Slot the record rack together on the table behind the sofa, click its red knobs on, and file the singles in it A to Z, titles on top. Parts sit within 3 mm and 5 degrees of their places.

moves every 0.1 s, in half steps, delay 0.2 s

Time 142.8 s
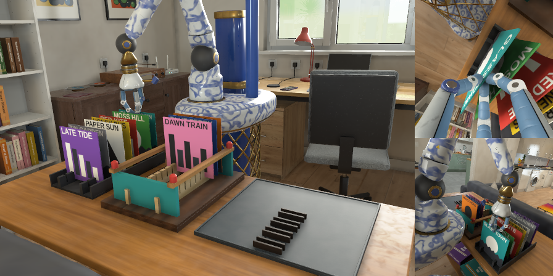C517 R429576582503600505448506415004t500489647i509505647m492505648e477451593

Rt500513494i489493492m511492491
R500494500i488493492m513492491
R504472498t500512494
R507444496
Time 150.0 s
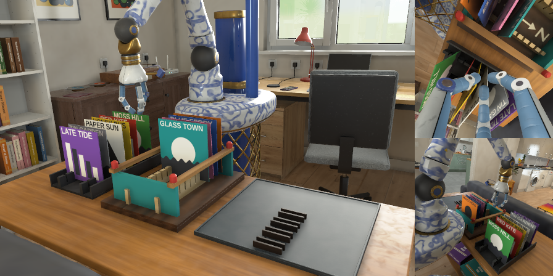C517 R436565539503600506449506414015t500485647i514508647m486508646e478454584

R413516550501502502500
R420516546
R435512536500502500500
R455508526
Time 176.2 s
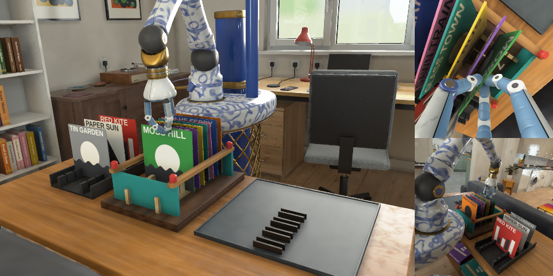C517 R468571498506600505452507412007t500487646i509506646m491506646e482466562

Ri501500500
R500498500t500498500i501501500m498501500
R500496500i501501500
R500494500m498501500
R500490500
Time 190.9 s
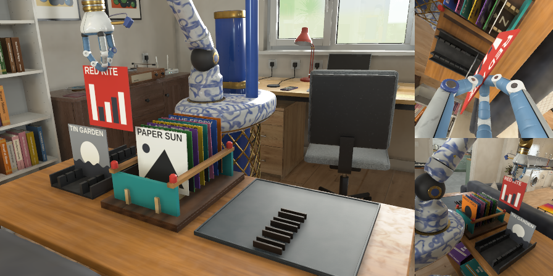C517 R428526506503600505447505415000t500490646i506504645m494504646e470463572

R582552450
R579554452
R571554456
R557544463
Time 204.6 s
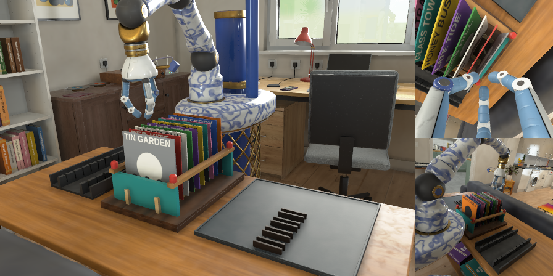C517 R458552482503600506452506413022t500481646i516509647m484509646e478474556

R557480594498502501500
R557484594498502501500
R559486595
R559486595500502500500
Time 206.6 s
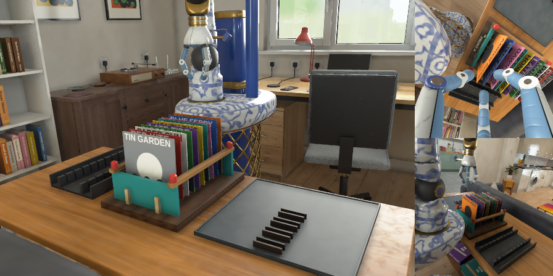C517 R492538537498600497448496415037t500474646i523513647m477513647e496447615

R460556437481500510500t500501500i497499499m502499499
R463556443481500510500t500505499i494497498m506497498
R466554448483500511500t500507498i491495496m509495497
R474544459486500507500t500499501i504502502m498501502
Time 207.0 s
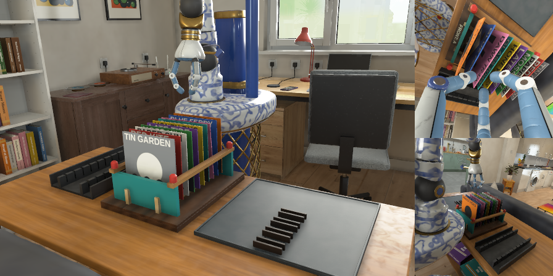C517 R483549523491598485448483416025t500478645i517510645m482510645e494447603

R482530471489500506500
R491514487493500504500m493504503
hold
R500500500i501501500
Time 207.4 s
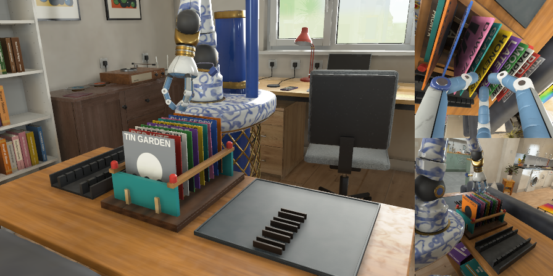C517 R477559513485596476450471418026t500478646i518510646m483510646e492450593

hold
hold
hold
R500516500
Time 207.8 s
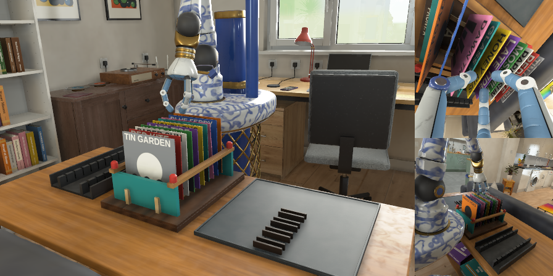C517 R477559513485596475450470419030t500477647i520512647m480512647e492449593

R499532498
R499530498
R499518503
R505508509
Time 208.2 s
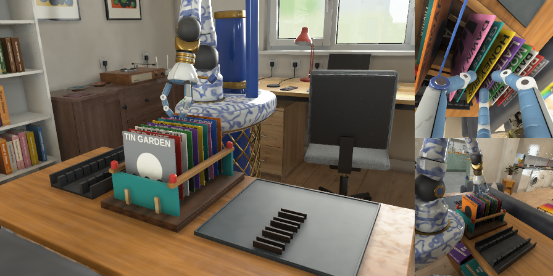C517 R477564513485596475450471419030t500477647i520512647m480512647e492450591

R509504513
R510500515
R507500514
R506500511
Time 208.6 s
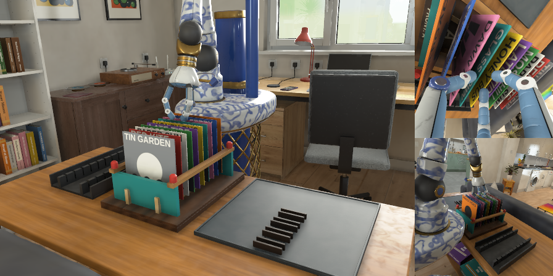C517 R478566515485595475450470419030t500477647i520512647m480512647e493450591

R506498506
hold
hold
R497494499
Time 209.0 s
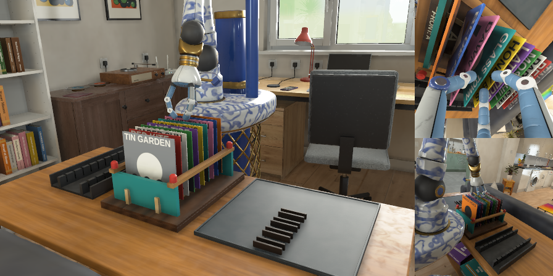C517 R479565517485595474450470419030t500477647i520512647m480512647e493450592

R497486499
R499474498
R499470498
R500480500
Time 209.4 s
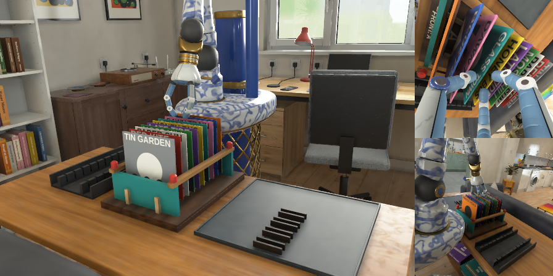C517 R479563517485596475450470419030t500477647i520512647m480512647e493449593

R500492500
hold
R500500500
Rt500503500i498498500m502498500
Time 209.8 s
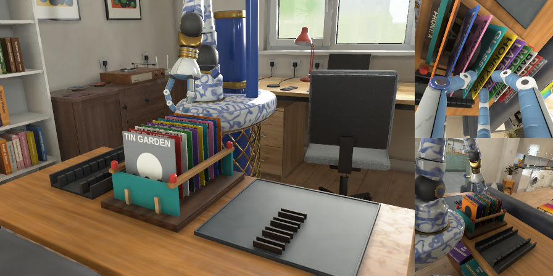C517 R479560517485596475450470419030t500477647i520512647m480512647e493449596

R498492501505502497500t500505500i496497500m504497500
R501486502512502493500t500505500i496497500
R506490508519500488500t500505500i495498500m505498500
R511498517522498486500t500501499i498499499m502499499
R511508517522498486500t500505498i493496497m507497497
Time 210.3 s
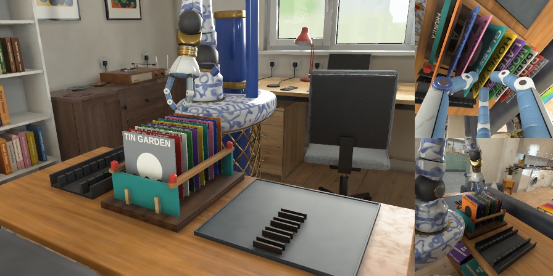C517 R480558517488597481448477417021t500482647i517509647m483509647e492449595

R507512514520500487500t500501499i498499499m501499499
R505514509515502490500t500505499i494497498m506497498
R504510507511500494500t500507497i492495496m508495496
R502506504507500496500t500509496i489494494m511494494
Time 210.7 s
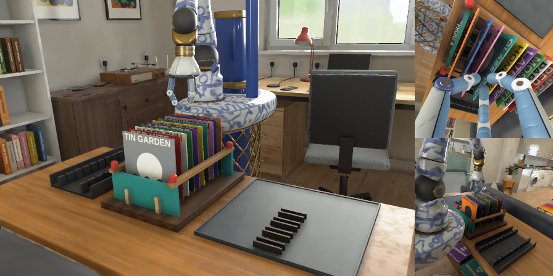C517 R482560521498600496447495415012t500485645i512507645m488507645e490451590

Rt500497502i504502503m496502503
Rm494504504
Ri506504504
R500502500
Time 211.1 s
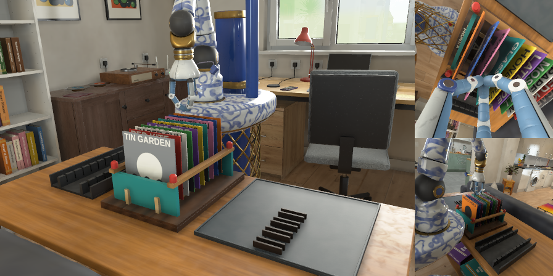C517 R482561522500600500447500415001t500491643i507504643m493504643e490451588

R500516500
R500530500
R500530500
R500522500498498501500
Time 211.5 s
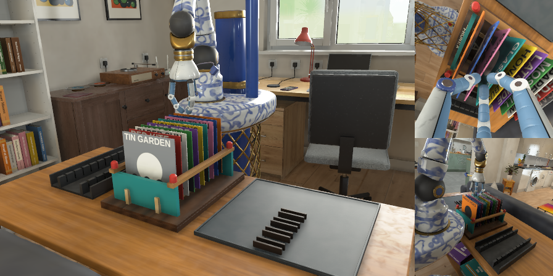C517 R482563522500600500447500415013t500485647i512507647m488507646e489452586

hold
R499502498
R496500497500498500500
R496500497500496500500
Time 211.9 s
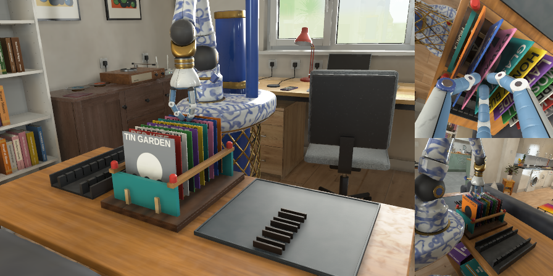C517 R482567522500600500448500415013t500485647i513507647m488507646e489453584

R498502496500492500500
R498504496500490500500t500503500i497498500m502499500
R498506496500492500500t500505500i495497500m504498500
R499508498t500505500
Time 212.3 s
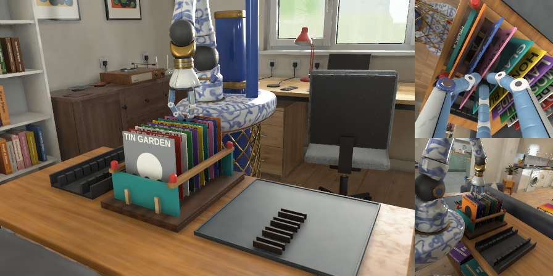C517 R482568521500600500452500412013t500485647i513507647m488507646e489453583

Rt500505500i495497500m504497500
Rt500500499i495496499m504497500
Rt500499499i495496499m504497500
Rt500505497i495496496m504497497
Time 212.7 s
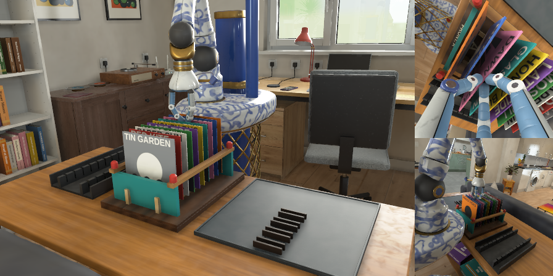C517 R482569521500600500454500411005t500489647i508506648m491506647e488453583

R500498500t500510496i491494493m508495494
Rt500514494i487492490m512493491
Ri487491491
Rt500508496i491493494m509494494
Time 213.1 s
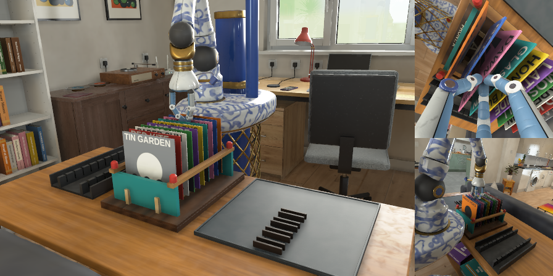C517 R482569521500600500454500411001t500490646i506505646m493504646e488453583

R500500500t500502499i497497498m503498498
R500502500t500499500i501500500m499500500
Rt500498500i502501500m498501500
Rt500498500i502501500m498501500
R498500501t500497500i502501500m498501500
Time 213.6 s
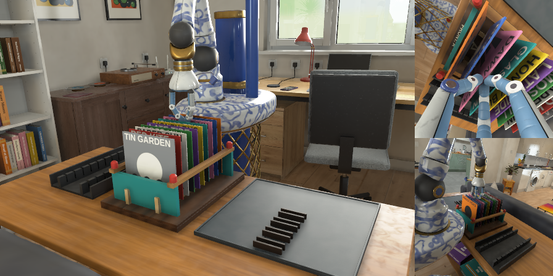C517 R482569521500600500454500411003t500489647i507506647m492505646e488453582

Ri502501500m498501500
R500500500i502501500m498501500
Rt500499500i504501500m497501500
R500496500t500498500i505501500m496502501
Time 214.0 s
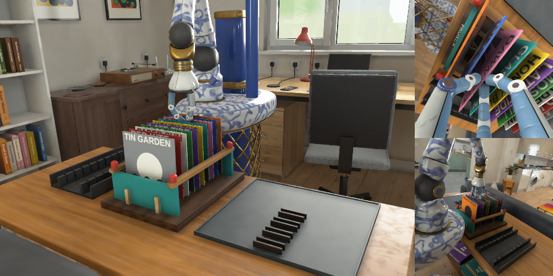C517 R482569521500600500454500411009t500486647i509507646m490506646e488453582

R500494500
R500490500
R500484500
R500468500
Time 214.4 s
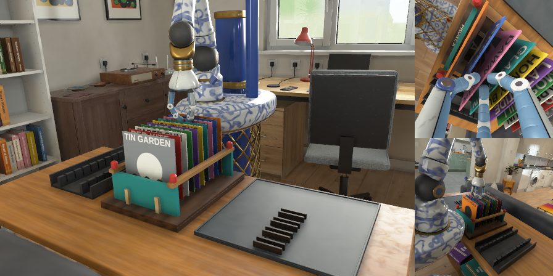C517 R482568521500600500454500411015t500484647i513508646m487508647e489453583

R500456500
R500470500
R500490500
hold
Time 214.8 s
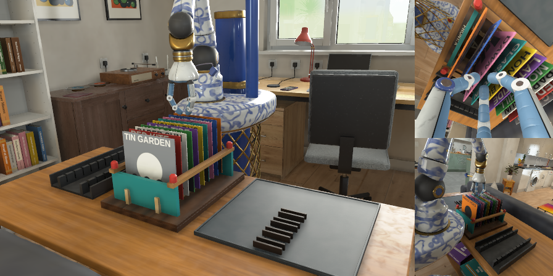C517 R482561521500600499454499411016t500484647i514508646m486508647e489452587

hold
R501470502
R506438508500502500500t500498500i503501500m497501500
R519426533500504500500t500492500i507504500m493504500
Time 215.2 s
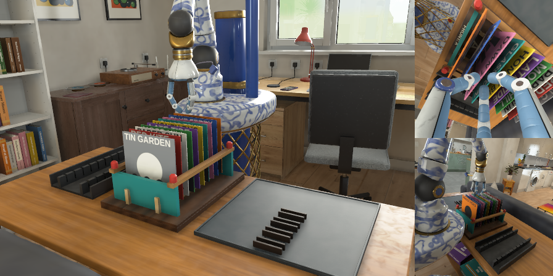C517 R482560521500600500454500411016t500484647i514508646m486508647e489452587

R533428555500506500500t500489500i510506500m490506500
R543438568502506499500
R546450571502506499500
R539464561502506499500t500498500
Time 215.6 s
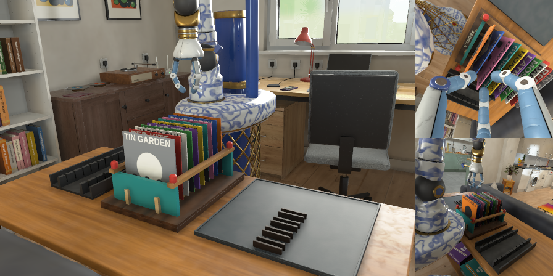C517 R487545529500600499451499413032t500475647i520512646m480512647e493448600

R528476544502504499500
R515488524502502499500
hold
hold
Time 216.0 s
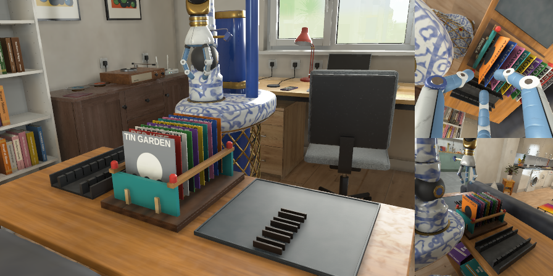C517 R494538541500600499448499415039t500472647i524514646m476514647e497447617

hold
hold
hold
hold
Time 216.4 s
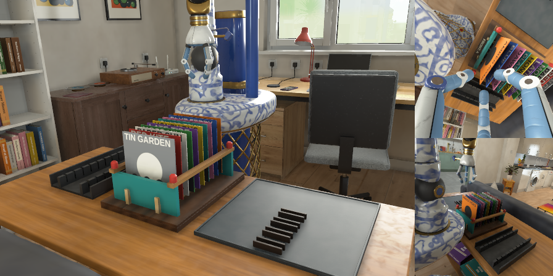C517 R494537541500600500448500415039t500472647i524514646m476514647e497447618

hold
hold
hold
hold
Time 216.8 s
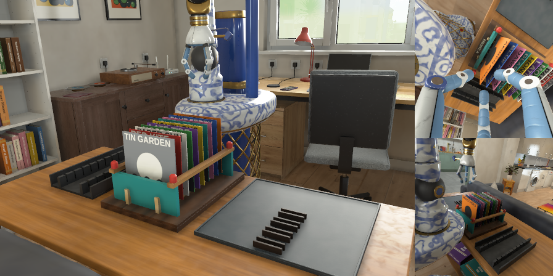C517 R494538541500600500448500415039t500472647i524514646m476514647e497447617

hold
hold
hold
hold
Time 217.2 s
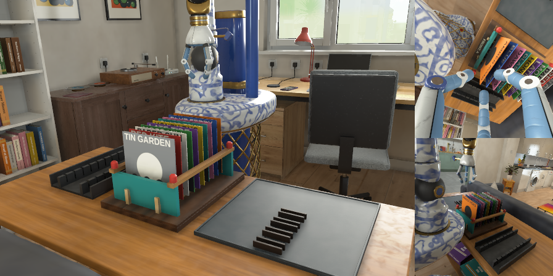C517 R494538541500600500448500415039t500472647i524514646m476514647e497447617

done
